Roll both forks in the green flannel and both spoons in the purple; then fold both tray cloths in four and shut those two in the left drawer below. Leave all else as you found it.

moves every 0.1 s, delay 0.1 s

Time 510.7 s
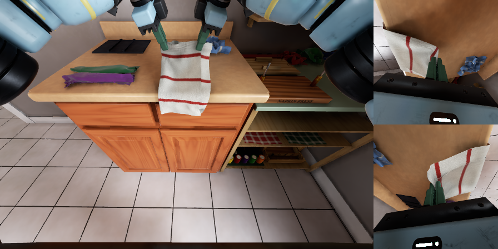C548 R510535371474590534502536407002e565514293 L480537373528590532506465594002e432515293 E500549

R500499515501500500500 L501498515
R500499513 L501498513501499500500
R500499511501500500500 L501499511
R500499508 L500499508501500500500
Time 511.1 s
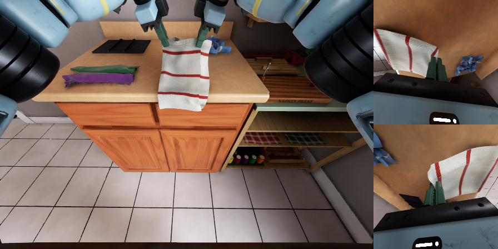C548 R510535376473590535502536407002e554513292 L481537379528590534505463593002e442513293 E500549

R500499504 L500499504
hold
hold
hold
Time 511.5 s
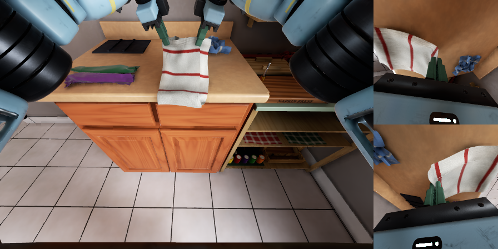C548 R510535378473590535502537407002e552513292 L481537381528590534505463593002e444513293 E500549

hold
hold
hold
hold
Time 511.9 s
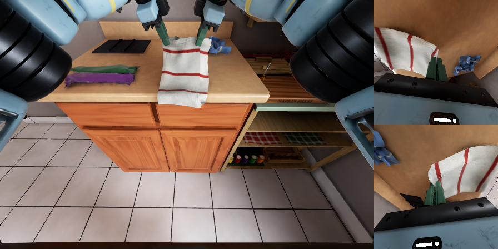C548 R510535378473590535502537407002e552513292 L481537381528590534505463593002e444513293 E500549

hold
hold
hold
hold
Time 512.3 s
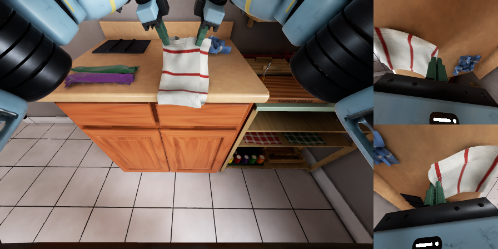C548 R510535378473590535502537407002e552513292 L481537381528590534505463593002e444513293 E500549

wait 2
R500501503502500500500 L500501502501500500500
R500501505503500500500 L500502504503500500500
R501502509505500500500 L500503507505500499500
R500503512507500500500 L500503509507500499500
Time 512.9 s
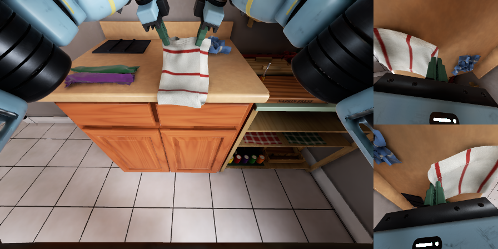C548 R510535380473589538502540408002e553514292 L481537382528589537505460591002e441514293 E500549

R500504513509500500500 L501503510508500499500
R500503513510500500500 L501503510509500499500
R501501510510500500500 L500503507510500499500
R500500505510500500500 L500501503510500499500
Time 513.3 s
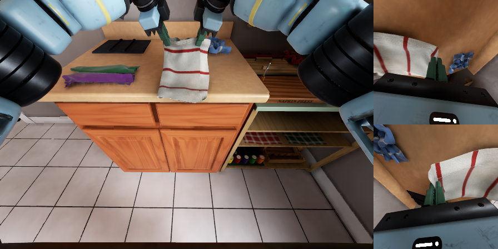C548 R510537385474583550502552415002e560517294 L481538386529583548505449586002e433518294 E500549

R500498498510500501500e532502500 L499498498510500499500e471502499
R500497492510500501500 L500497493510500499500
R500496488510500500500 L500497490510501499500
R499497486510500500500 L499498490510501499500
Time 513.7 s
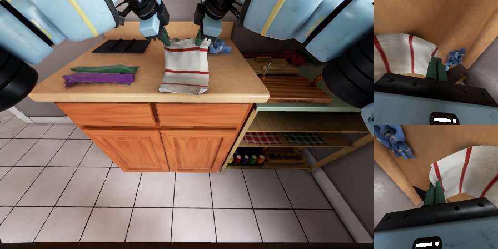C548 R510536384474574562501565424002e574518293 L481537385529574560504436577002e420520293 E500549

R499497485509501500500 L499498489510501499500
R500498484509501500500 L500498487509502499500
R499498483509501500500 L500498487509502499500
R499499484509501500500 L499498487509501500500
